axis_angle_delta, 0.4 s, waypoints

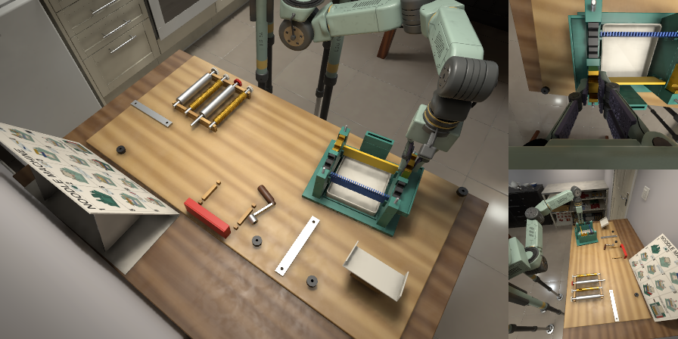R 723 273 153, 0 -2 -100, -38 -93 1, 15. Base. Camera 1196 -12 795, -54 -9 -83, -12 99 -3

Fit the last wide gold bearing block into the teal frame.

position: 0.0 0.0 -1.1; rotation: -0.01 0.99 -0.11 0.3; gripper: 0.0
base: 0.0 0.0 0.0
